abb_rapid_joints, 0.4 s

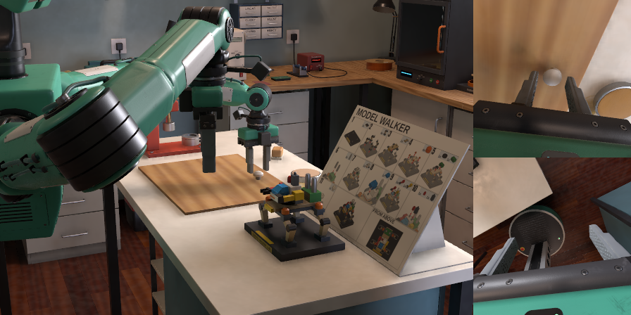R joints 132 66 -101 126 -60 102 -110, 398 -298 1111, 0 0 -100, -14 -99 0, 110. L joints 89 54 -97 76 92 -82 -52, 671 442 844, -1 -1 -100, 96 28 -1, 42. Torso joints 550. Base. Camera 215 -1369 1425, 20 94 -28, 98 -21 -1
T_ROB_R: MoveAbsJ [132.3,65.7,-100.7,125.6,-59.6,102.3,-110.2], vmax, fine, tool0;
T_ROB_R: g_MoveTo 110.0;
T_ROB_L: MoveAbsJ [89.0,54.1,-96.9,76.1,91.7,-82.3,-52.0], vmax, fine, tool0;
T_ROB_L: g_MoveTo 42.1;
Set_torso [550.1];
Set_base [0.0,0.0,0.0];

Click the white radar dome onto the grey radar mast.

T_ROB_L: MoveAbsJ [87.4,53.7,-96.9,75.6,91.1,-80.8,-52.1], vmax, fine, tool0;
